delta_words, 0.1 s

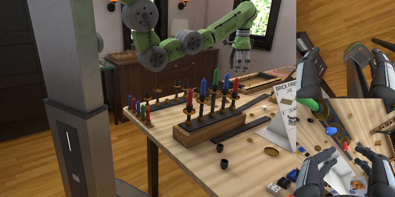R 436 282 1022, 0 100 0, 3 0 100, 47, tips 18 -32 147, 18 32 146, -18 32 147, -18 -32 147. L -548 471 1263, 0 100 0, 99 0 16, 126, tips 18 74 147, 18 -74 147, -18 -74 147, -18 74 147. Base. Camera 599, -1 40 92, 100 2 0

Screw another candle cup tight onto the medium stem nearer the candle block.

R right 9 down 14 near 64 ccw 4 close 1t500500500i500500500r500500500 L right 0 B500500500
